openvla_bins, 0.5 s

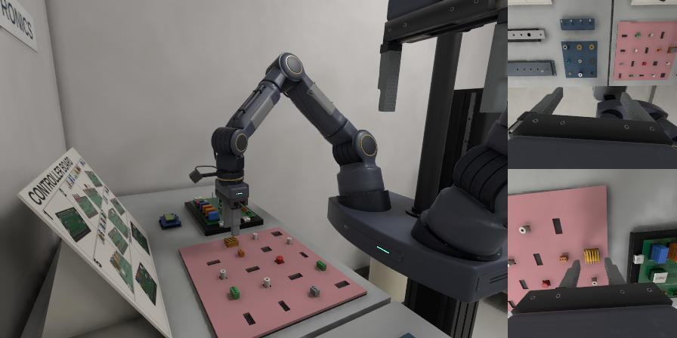R -59 151 702, 0 98 22, -44 -19 87, 46. L 198 -76 301, 0 98 21, -35 -20 91, 110. Base. Camera 347, 1 -98 -21

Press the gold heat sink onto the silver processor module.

129 136 130 128 128 128 106 128 128 128 128 128 128 255 128 128 128
